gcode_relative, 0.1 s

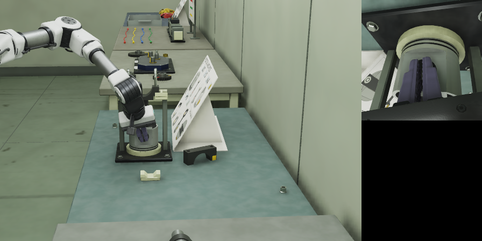R 706 146 74, 19 50 -85, -98 0 -22, 5. Base. Camera 722 -1472 641, 6 95 -30, 100 -7 0

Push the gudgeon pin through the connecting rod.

G91 G1 X0.0 Y0.0 Z0.0 A0.0 B0.0 C0.0 S7.4
